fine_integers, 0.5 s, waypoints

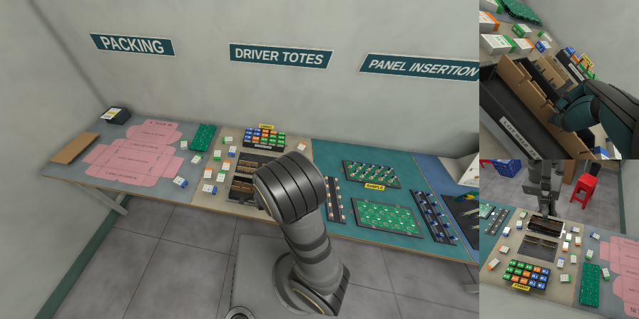R 386 133 65, 11 3 -99, 99 3 11, 0, tips 12 35 104, 18 45 105, 3 44 105. Base. Camera 15 168 753, 62 7 -78, 12 -99 0
38643,13324,6508,21453,22126,1509,0,1243,3476,10381,1774,4462,10518,269,4361,10498,0,0,0

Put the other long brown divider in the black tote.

38706,13338,3654,21446,22139,1505,0,1249,4826,9831,1726,3513,10119,320,3906,10293,0,0,0
